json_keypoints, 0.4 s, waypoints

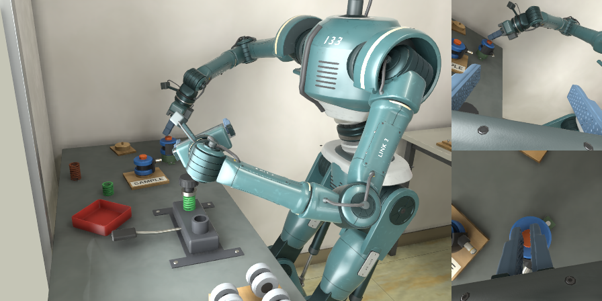R 440 -415 109, 42 -23 -88, -48 -88 -1, 11. L 441 51 252, -24 -97 -7, -89 19 42, 110. Base. Camera 689 952 574, -30 -88 -36, -95 32 1
{"right": {"points": [389.4, -388.2, 213.9, 447.5, -402.0, 108.7, 432.7, -428.8, 108.5]}, "left": {"points": [470.4, 167.4, 260.4, 383.3, 64.0, 279.0, 498.8, 38.7, 224.9]}, "base": [0.0, 0.0, 0.000]}

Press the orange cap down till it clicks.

{"right": {"points": [389.4, -388.2, 201.4, 447.4, -402.1, 96.1, 432.7, -428.8, 95.9]}, "base": [-0.2, 0.1, 0.000]}
